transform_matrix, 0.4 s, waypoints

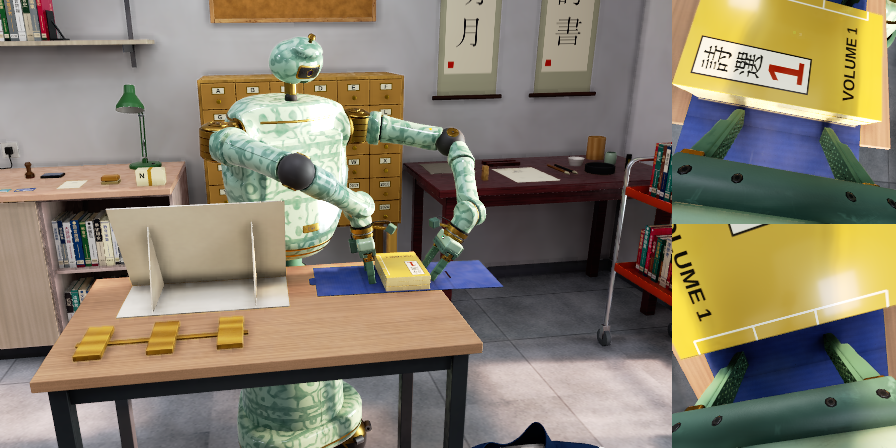R 322 92 16, 8 14 -99, 85 -53 0, 91. L 416 244 17, -29 -47 -83, -85 53 0, 91. Base. Camera 1545 -914 672, -77 56 -30, 59 81 -1
right matrix: 0.521 0.849 0.082 0.322 0.838 -0.528 0.135 0.092 0.158 -0.002 -0.987 0.016; gripper: 0.091
left matrix: -0.443 -0.847 -0.294 0.416 -0.706 0.532 -0.467 0.244 0.552 0.001 -0.834 0.017; gripper: 0.091
base: 0.000 0.000 0.000

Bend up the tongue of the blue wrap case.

right matrix: 0.538 0.840 0.073 0.317 0.829 -0.543 0.138 0.102 0.155 -0.014 -0.988 0.013
left matrix: -0.455 -0.836 -0.308 0.415 -0.701 0.549 -0.454 0.252 0.549 0.009 -0.836 0.015
